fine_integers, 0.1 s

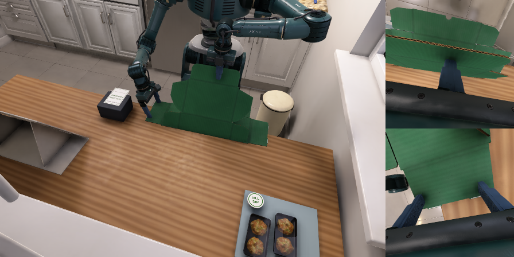R 430 -191 817, 0 28 -96, 100 -1 0, 100. L 341 92 1011, 2 0 -100, 1 100 0, 0. Base. Camera 1184 208 1621, -64 -17 -75, -29 96 3
42987,-19133,81689,-20807,-20583,-2986,10045,34088,9160,101052,145,31217,2,0,0,0,0

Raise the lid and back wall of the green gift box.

43079,-19481,80901,-20967,-20565,-2889,10040,30713,9058,97580,154,31275,6,50,4,-3,-1
